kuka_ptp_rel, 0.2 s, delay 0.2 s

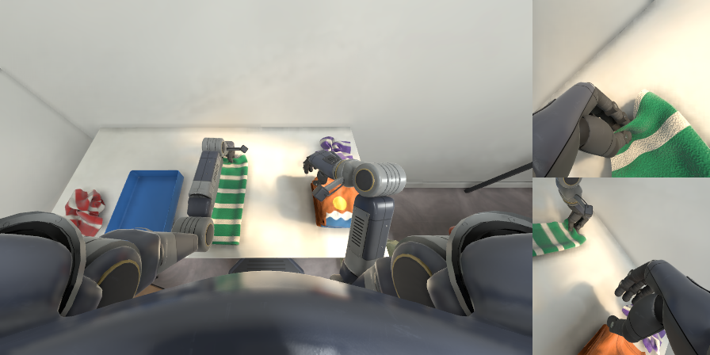R joints 1 -3 2 135 18 -93 -20, 368 -148 243, 8 4 -100, 90 42 9, 30, tips 15 24 124, 21 69 126, 4 69 126, -13 70 121, -27 72 109. L joints -6 25 4 61 -2 -53 1, 584 167 21, -9 0 -100, -100 3 9, 0, tips 14 -36 124, 21 -53 126, 3 -50 126, -12 -47 122, -27 -49 109. Torso joints 703. Base. Head 0 62. Camera 97 0 745, 47 0 -88, 0 -100 0

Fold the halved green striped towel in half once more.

R: PTP_REL {A1 -0.02, A2 0.03, A3 -0.02, A4 -0.05, A5 -0.03, A6 0.02, A7 0.02}
R: GRIP(30.3)
L: PTP_REL {A1 -0.04, A2 -2.22, A3 -0.11, A4 5.08, A5 0.41, A6 -1.10, A7 -0.53}
L: GRIP(0.0)
